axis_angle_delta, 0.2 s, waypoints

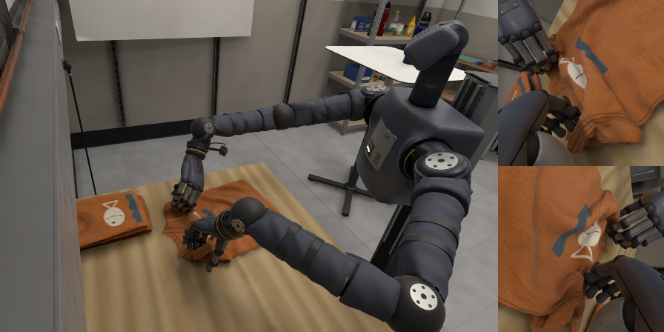R 690 98 29, 56 20 -81, -46 88 -10, 57, tips 15 11 125, 21 83 125, 4 83 125, -12 83 121, -28 85 109. L 591 289 28, 27 21 -94, -45 89 7, 58, tips 15 -10 125, 21 -83 125, 4 -83 125, -13 -83 122, -28 -85 109. Base. Camera 545 794 637, -5 -83 -55, -99 0 11

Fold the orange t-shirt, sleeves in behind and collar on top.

right position: -0.3 -0.5 2.2; rotation: 0.34 0.94 0.00 2.0; gripper: 5.7; thumb: 0.0 0.0 0.0; index: 0.0 0.0 0.0; middle: -0.1 0.0 0.0; ring: 0.0 0.1 0.0; little: 0.0 0.0 0.0
left position: -0.1 -0.1 1.4; rotation: -0.73 0.66 0.18 2.8; thumb: 0.0 0.1 -0.1; index: 0.0 0.0 0.0; middle: 0.0 0.0 0.0; ring: 0.0 0.0 0.0; little: 0.0 0.0 0.0
base: 0.0 0.0 0.0
